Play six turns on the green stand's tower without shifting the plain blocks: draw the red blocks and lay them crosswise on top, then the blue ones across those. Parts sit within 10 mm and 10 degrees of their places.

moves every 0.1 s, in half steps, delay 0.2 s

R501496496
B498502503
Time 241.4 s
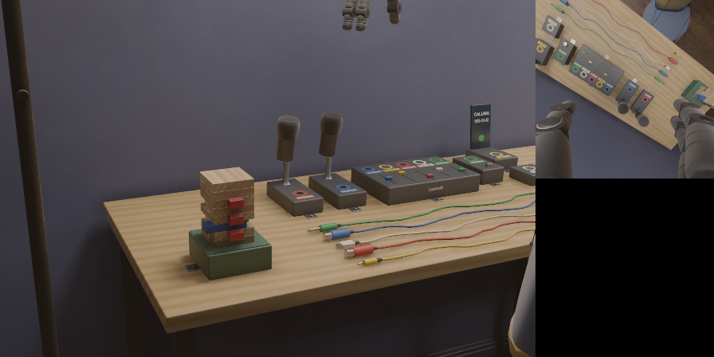C518 R560532610501600500440501420152t500408677i515590678m485590678e665432576

B494507512
B489513523
B484519534
B478525544
B473530553
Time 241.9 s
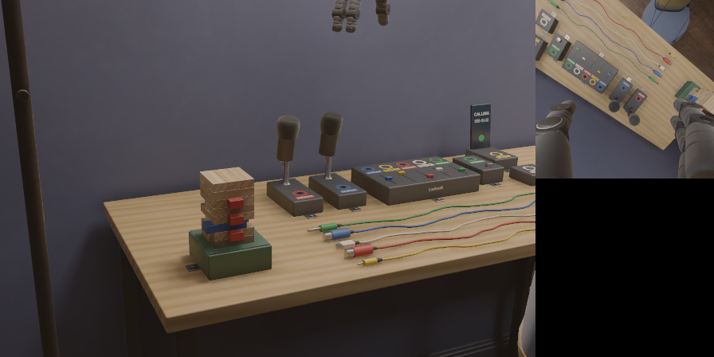C518 R545532595500600500447500415152t500408677i515590678m485590678e655432571

B469534561
R502498498 B466537568
B464540572
B462541575
B461542577
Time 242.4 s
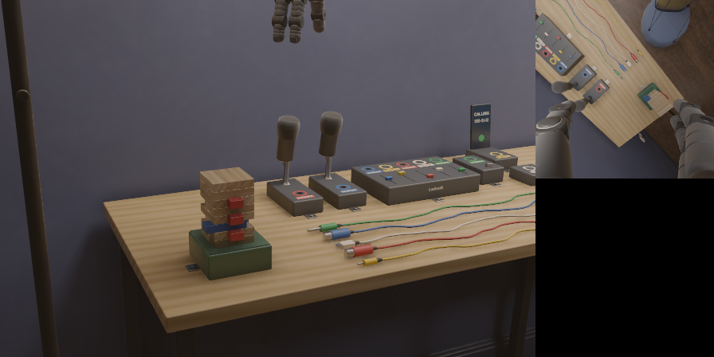C518 R512532549501600500467501406152t500408677i515590678m485590678e623432548

B462541575
B463540572
B465538569
B468535563
B472531555
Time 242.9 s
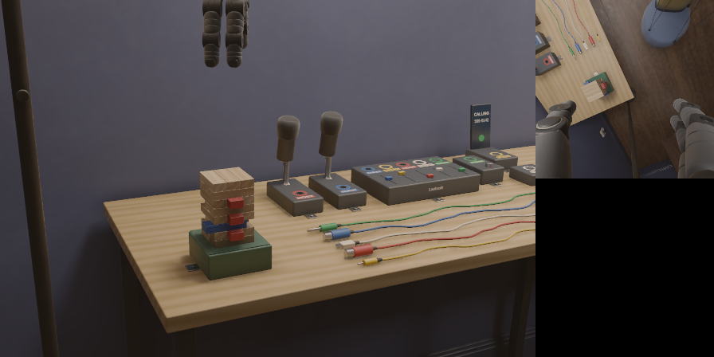C518 R485532475501600501498501400152t500408677i515590678m485590678e592432512

B477526546
B482520536
B488514526
B494508514
hold
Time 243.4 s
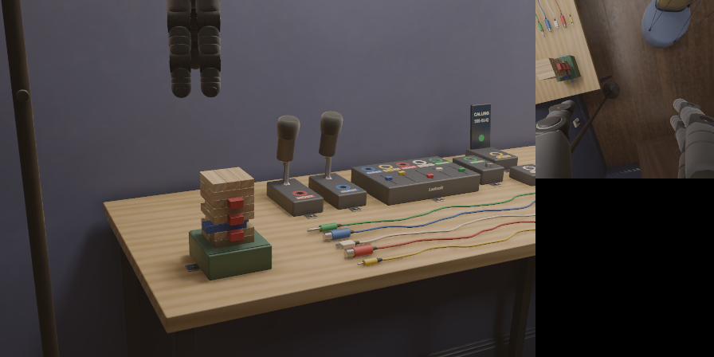C518 R480531439500600501512501401152t500408677i515590678m485590678e580432488

hold
hold
hold
hold
hold
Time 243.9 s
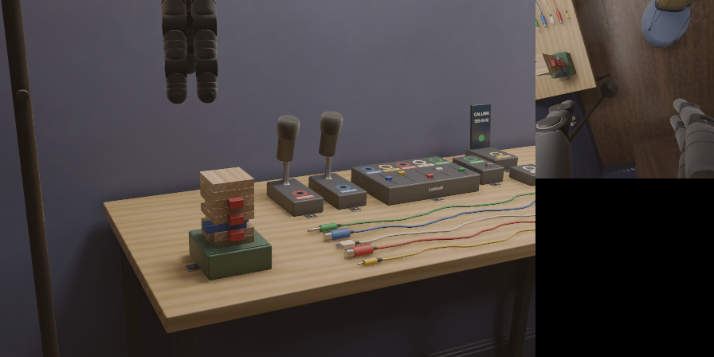C518 R480532439500600501512500401152t500408677i515590678m485590678e579432487

hold
hold
R505502507502504502500t500507500i500493500m500493500
R507508518502508502500t500512500i500488500m500488500
R509514530502512502500t500511500i500489500m500489500
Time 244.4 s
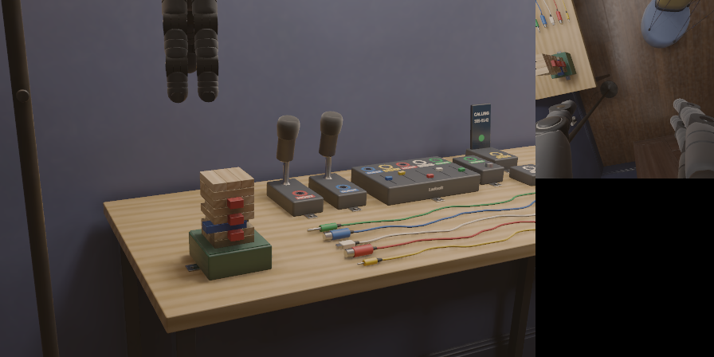C518 R480532439500600501511501401152t500410677i515589678m485589678e580432487

R511520541503516505500t500509499i500490499m500490499
R514530556507524507500t500507500i500489500m500489500e525514531
R517536570507530507500t500506500i500489500m500489500e534508527
R518540577506532509500t500506500i500488500m500488500e532522536
R517542583508534510500t500507500i500489500m500489500e527538550
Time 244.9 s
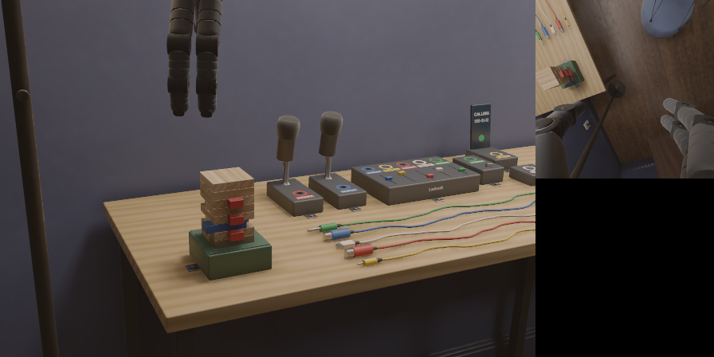C518 R483540454496600505491505400122t500425677i515570678m485570678e586436495

R517546585508534510500t500507500i500489500m500489500e526524535
R515546582508534510500t500508500i500488500m500488500e529508522
R517542581508534510500t500508500i500488500m500488500e523518527
R517542581508534510500t500509500i500488500m500488500
R515544582508534510500t500509500i500488500m500488500
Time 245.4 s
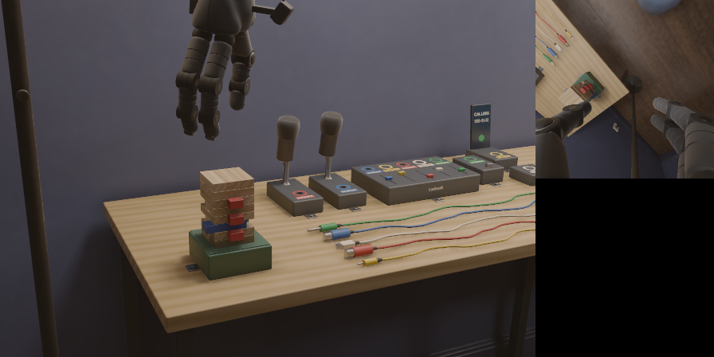C518 R487553477490599514459509409093t500436677i515552678m485552678e595441504

R515546584508534510500t500510500i500488500m500488500e514520521
R514542580508532510500t500509500i500488500m500488500e511502504
R515536574509530508500t500510500i500488500m500488500e508510512
R513530561507526507500t500511500i500487500m500487500
R509524549507520505500t500512500i500494500m500494500
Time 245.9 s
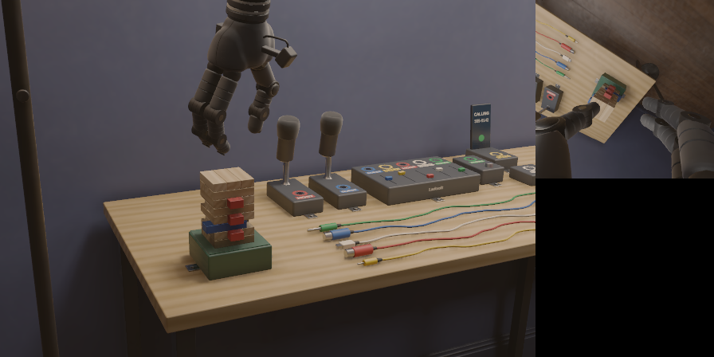C518 R491567502488596524430509429058t500452677i515533678m485533678e599447510

R506516534505514505500t500512500i500494500m500494500
R505508519504510503500t500513500
R504502509t500513500m500497500
Rt500505499i500494499m500494499
Rt500503500i500499500m500499500
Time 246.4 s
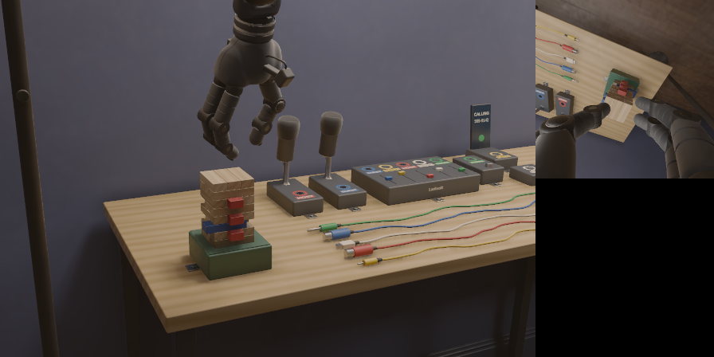C518 R492571510488595528423509437034t500469677i515525678m485525678e600450513

Rt500502500
Rt500503500
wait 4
R505494497
R505492495
hold
hold
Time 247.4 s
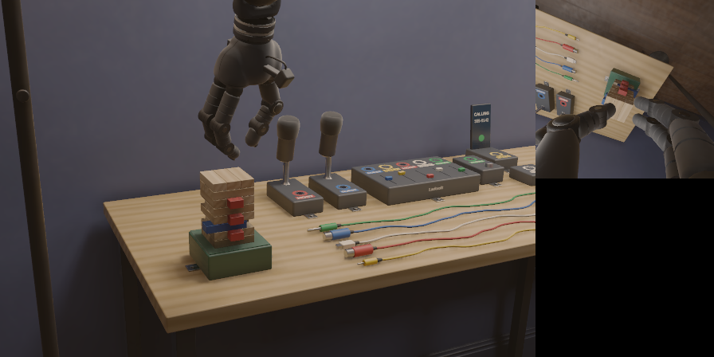C518 R492571509488595528423509436028t500474677i515524678m485524678e600450513

hold
R502504498
R504514499
R504532499498502500500
R506548499496502499500
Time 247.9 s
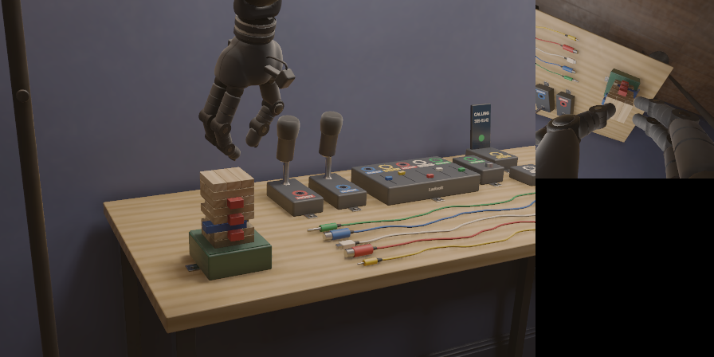C518 R492573509488595528423509437028t500474677i515524678m485524678e600451513

R506564499496502499500
R506574501496500499500
R506572503496500499500
R503562505
R503554505498502500500
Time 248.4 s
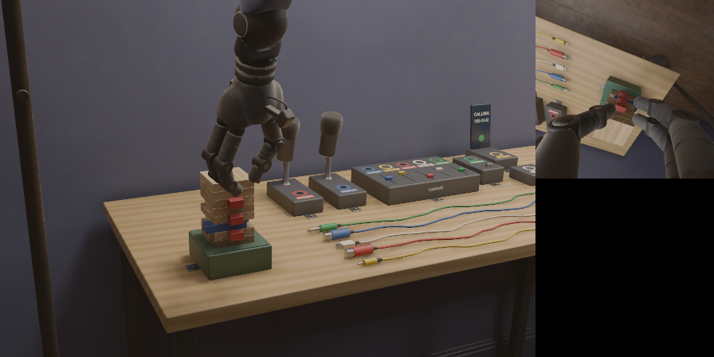C518 R493591510490596525423508437028t500474677i515524678m485524678e595461519

R501546506e482530511
R499532504e488522508
R502520502e493518507
hold
R502498498
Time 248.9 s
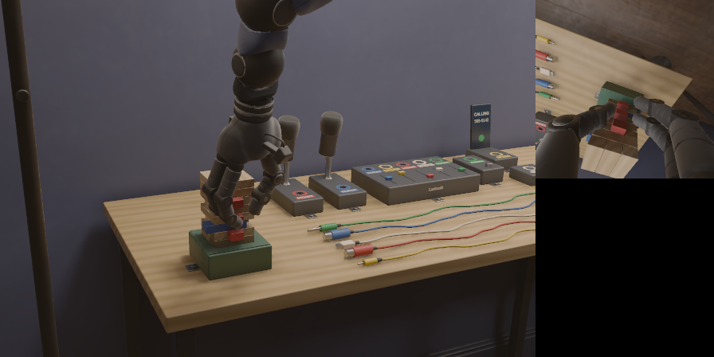C518 R493603512491597524422508438028t500474677i515524678m485524678e591467521

hold
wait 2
R502498500
R501502504
R499506508
R498510510500498500500
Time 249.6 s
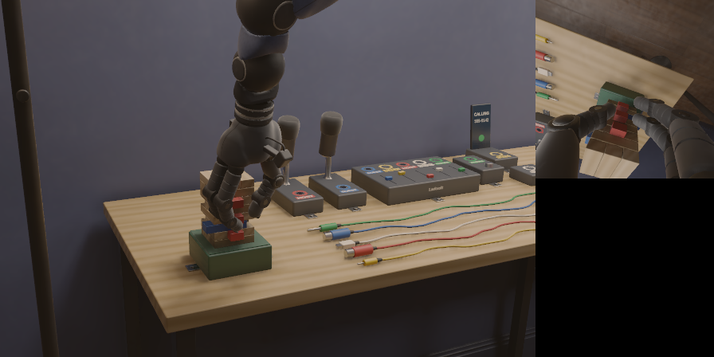C518 R493603512490597524422508438028t500474677i515524678m485524678e591467521

R498510510
R498508510t500501500i500499500m500499500
R499504508
R501500504
R502498500t500501500i500499500m500499500
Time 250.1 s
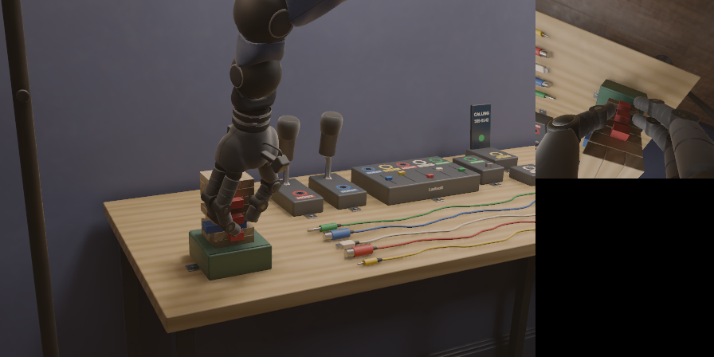C518 R491607515490597524423508437027t500474677i515524678m485524678e591470522

Rt500501500
Rt500504500i500496500m500496500
Rt500505500i500495500m500495500
Rt500505500i500495500m500495500
Rt500501500i500500499m500499500
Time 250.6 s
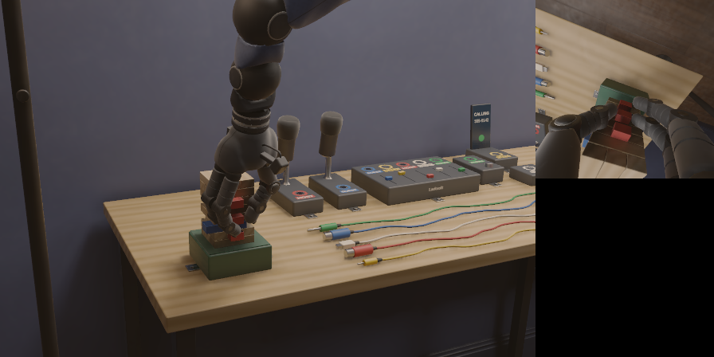C518 R491607516490597524423508437019t500478677i515520678m485521679e591470522

hold
R502498498500498500500t500500499i500502500
R502500498500494500500m500499499
hold
R502498498
hold
